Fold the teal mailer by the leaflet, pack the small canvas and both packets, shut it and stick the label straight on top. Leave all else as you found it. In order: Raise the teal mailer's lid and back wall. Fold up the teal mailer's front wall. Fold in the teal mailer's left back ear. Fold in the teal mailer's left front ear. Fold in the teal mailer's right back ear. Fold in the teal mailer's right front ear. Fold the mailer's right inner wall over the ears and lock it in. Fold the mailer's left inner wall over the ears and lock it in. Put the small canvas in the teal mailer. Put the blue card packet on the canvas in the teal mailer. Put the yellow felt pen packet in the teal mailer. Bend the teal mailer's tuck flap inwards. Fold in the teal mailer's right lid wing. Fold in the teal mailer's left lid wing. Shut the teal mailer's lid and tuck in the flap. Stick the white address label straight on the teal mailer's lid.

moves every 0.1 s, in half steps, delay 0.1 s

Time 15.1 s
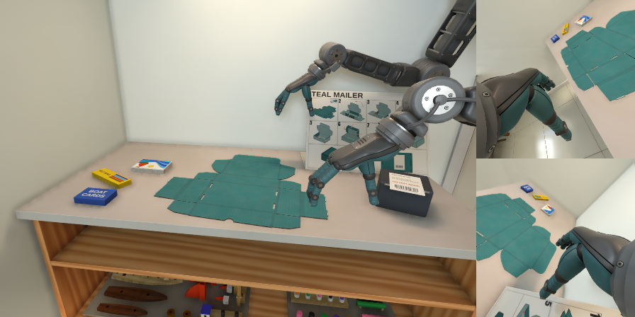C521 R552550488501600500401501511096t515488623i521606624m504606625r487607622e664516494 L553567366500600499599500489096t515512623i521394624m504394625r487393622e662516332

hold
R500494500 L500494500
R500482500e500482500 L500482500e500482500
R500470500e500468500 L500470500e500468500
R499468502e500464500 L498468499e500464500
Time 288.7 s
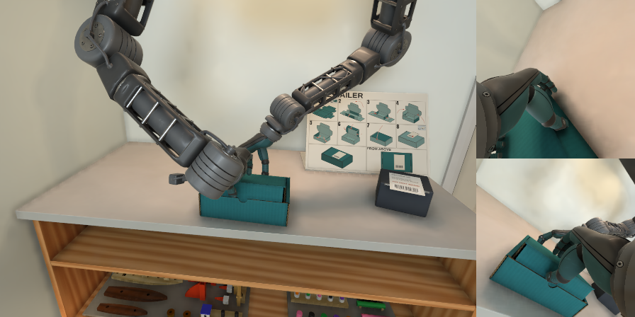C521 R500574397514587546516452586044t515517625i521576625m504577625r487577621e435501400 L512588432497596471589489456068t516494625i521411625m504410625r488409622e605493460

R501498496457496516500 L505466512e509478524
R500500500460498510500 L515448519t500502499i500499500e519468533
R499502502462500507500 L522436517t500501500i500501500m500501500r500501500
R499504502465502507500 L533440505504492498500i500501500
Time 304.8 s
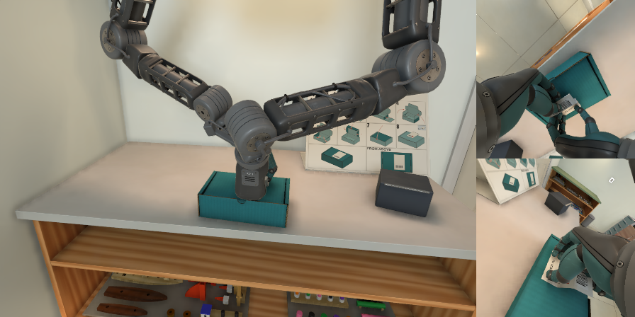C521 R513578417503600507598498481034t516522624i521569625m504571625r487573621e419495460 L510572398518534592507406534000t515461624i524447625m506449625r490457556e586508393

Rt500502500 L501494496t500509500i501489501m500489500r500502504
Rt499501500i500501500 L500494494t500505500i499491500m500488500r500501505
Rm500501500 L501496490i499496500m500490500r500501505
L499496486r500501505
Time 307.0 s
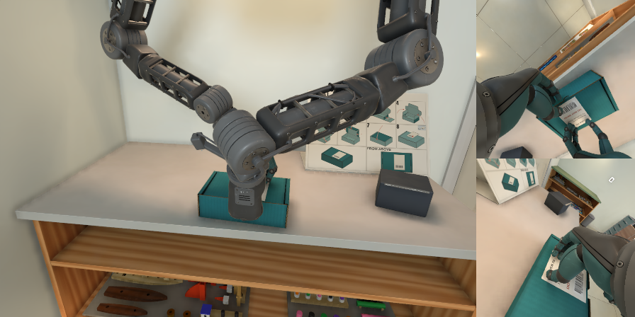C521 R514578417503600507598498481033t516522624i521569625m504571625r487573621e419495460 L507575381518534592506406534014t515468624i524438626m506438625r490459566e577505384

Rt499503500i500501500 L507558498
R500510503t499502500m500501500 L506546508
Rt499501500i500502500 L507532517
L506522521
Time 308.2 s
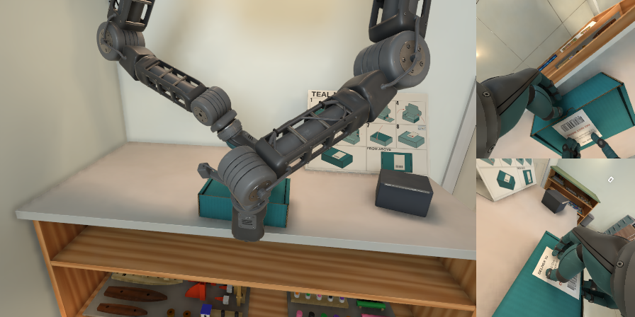C521 R513579412503600507598498481033t518524624i521571625m504571625r487573621e418496456 L509588384518534592507406534014t515468624i524438626m506438625r490459566e573505386

hold
R497508492t498499500
R495508482
R493510475 Lt501499501
R493510472
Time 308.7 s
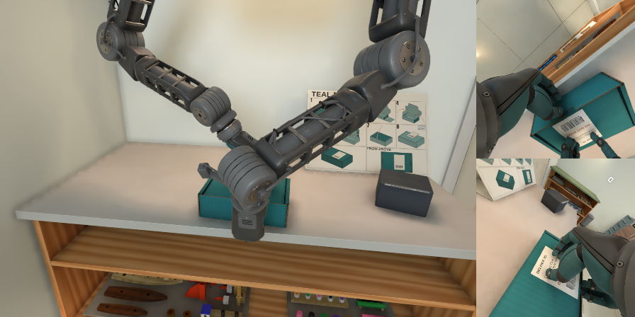C521 R513579411504600507598498481032t518524624i521571625m504571624r487573621e419496455 L509588384518534592507406534015t515468624i524438626m506438625r490459566e573505386

R491510468t497500500
R490510462i500499500
R489510458
R489508461
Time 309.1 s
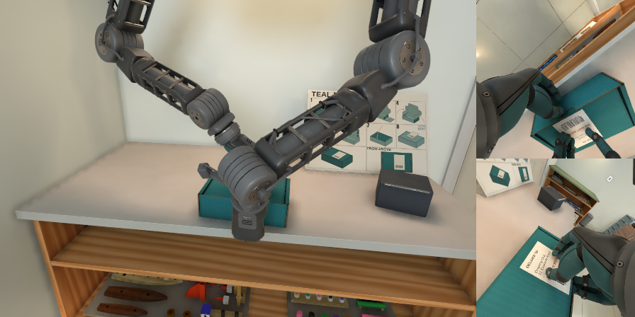C521 R512579405503600507598498481031t519525623i521571625m504571625r487573621e419497451 L509588384518534592507406534014t515468625i524438626m506438625r490459566e573505386

R489508464 Lt501500499
R491508471t496497501i500501500e496504475
R493506481
hold
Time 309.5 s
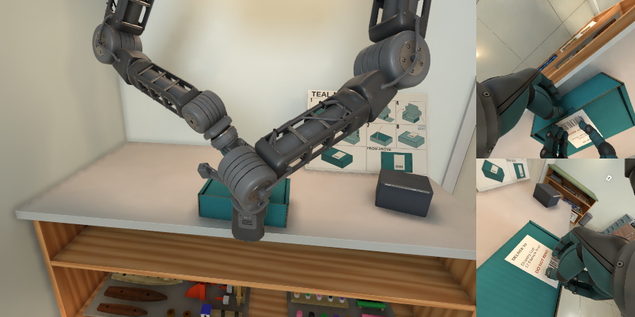C521 R510579398504600507598498481030t519526623i521570625m504571625r487573621e419499447 L509588384518534592507406534014t515468624i524438626m506438625r490459566e573505386

hold
Rt497497501
hold
Rt497496501i500501500
R499506502t497489501i500507501m500507501r500506500 L500500500
R502498501t497480500i500513500m500513500r500512500 L497500492t500499500
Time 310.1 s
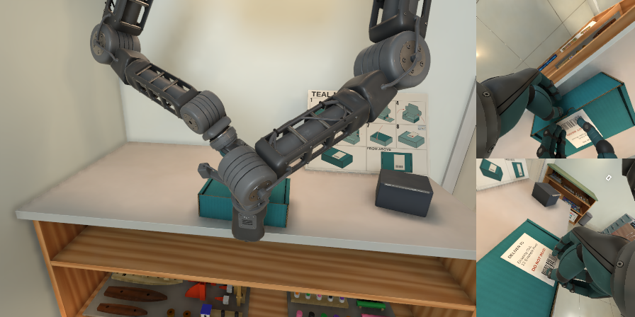C521 R510579397503600507598498481032t517524624i521571625m504572625r487573621e418499446 L509588384518534592507406534015t515468624i524438626m506438625r490459566e573505386

R502486501t497478500 L495498482t500499500
R499474502t498483499 L491492471
R493466499t501496500i500504500m500504500r500504500 L497486468t500507500i500494500m500494500
R476462503t501500500i500506500m500505500r500506500 L511474467t500519500i500482500m500482500
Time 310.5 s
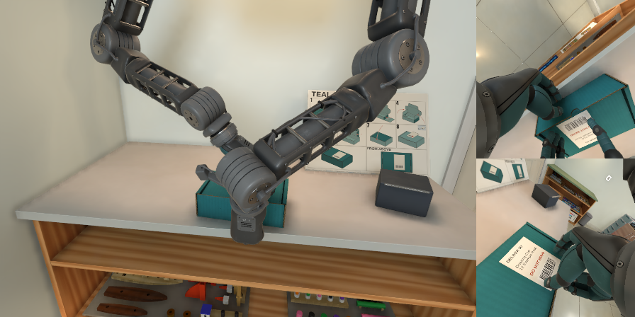C521 R510576397503600507598498481065t513504624i521584625m504584625r487584621e418498447 L508587381518534592507406534014t515467624i524438626m506438625r490459566e571504384

R456458504i500505500 L528458466
R437454508t501501500 L543438463e561496482
R420450509e422432501 L553424464e577492479
R411450510e415418497 L561416463e586484469
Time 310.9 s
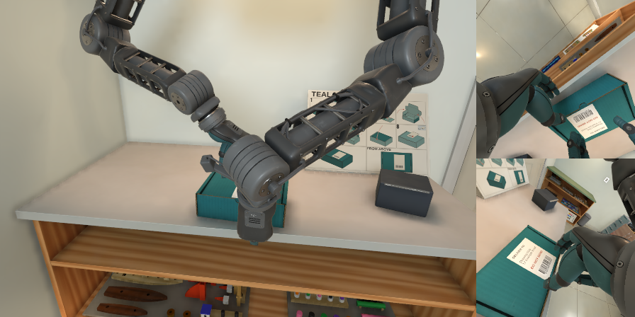C521 R502568398503600506598498481070t515504624i521589625m504589625r487590621e409492448 L513579374517535592507406534048t515485624i524421626m506421625r490459566e578504381

R410452509 L563416468e582480471
R423458509 L556426472
R440466508 L543444479
R466482505 L523468489
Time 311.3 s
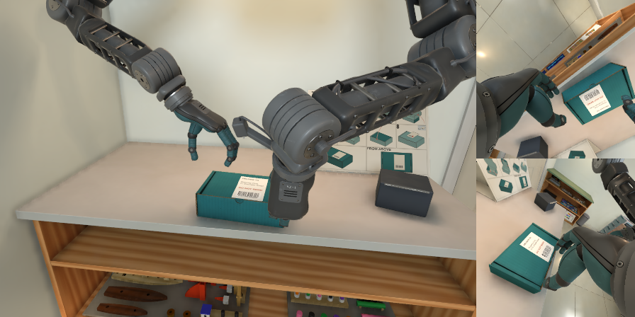C521 R484558400504600506598498481070t515504624i521589625m504589625r487590621e393474448 L525562367517535592507406535051t515486624i524421626m506420625r490459566e594500376

R487494502 L510488495
hold
hold
hold
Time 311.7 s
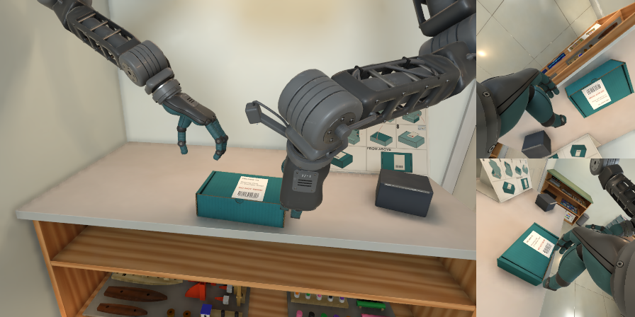C521 R480555400504600506598498481070t515504624i521589625m504589625r487590621e389468447 L528558365517535592507406534051t515486624i524421626m506420625r490459566e597499375

hold
L500500500
hold
hold
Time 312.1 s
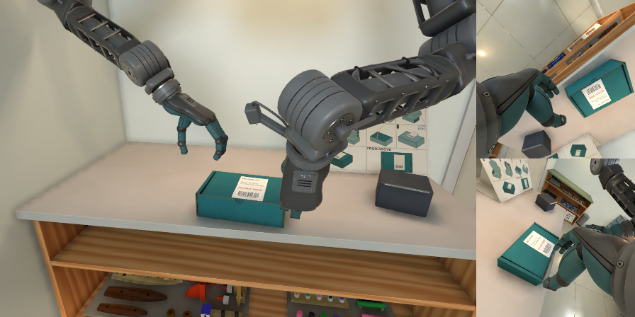C521 R480555400504600507598498481070t515504624i521589625m504589625r487590621e390468447 L528558365518534592507406534051t515486624i524421626m506420625r490459566e597499375

hold
hold
hold
hold
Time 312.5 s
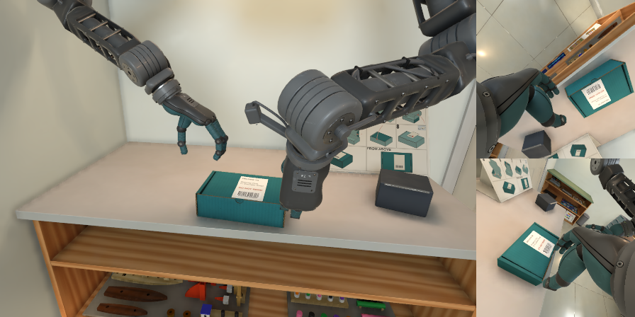C521 R480555400503600507598498481070t515504624i521589625m504589625r487590621e390468447 L528558365518534592507406534051t515486624i524421626m506420625r490459566e597499375

done
